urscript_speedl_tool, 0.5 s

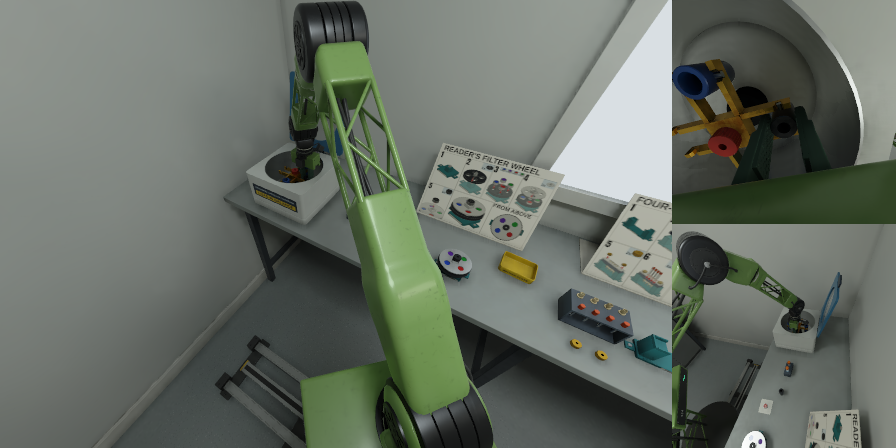R -122 680 913, -1 100 0, 84 0 -54, 28. Base. Head -12 46. Camera 794, 0 72 69, 100 0 0

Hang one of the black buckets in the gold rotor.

speedl(in_tool([0.001, -0.001, 0.000, 0.00, 0.00, 0.00]), a=5)
rq_move(152)
set_base([0.000, 0.000, 0.000])
set_head([0.00, 0.00])
